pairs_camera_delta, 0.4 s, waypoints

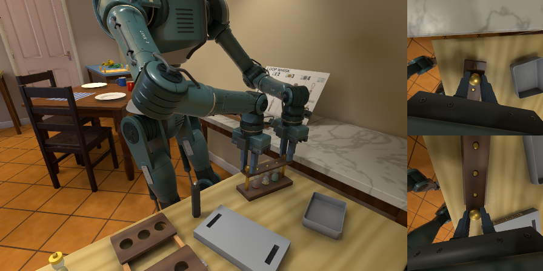R 141 100 694, 1 92 40, 65 30 -70, 24. L 286 69 760, 2 91 41, 35 38 -85, 24. Base. Camera 483, -1 -91 -41

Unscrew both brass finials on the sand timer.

R: position x=+2 y=-1 z=+1 rotation rx=-0.9 ry=-44.7 rz=-20.2 grip=-24 | L: position x=-2 y=+0 z=-2 rotation rx=-0.4 ry=-44.3 rz=-20.0 grip=-23 | base forward=+0 left=+0 turn_left=+0.0
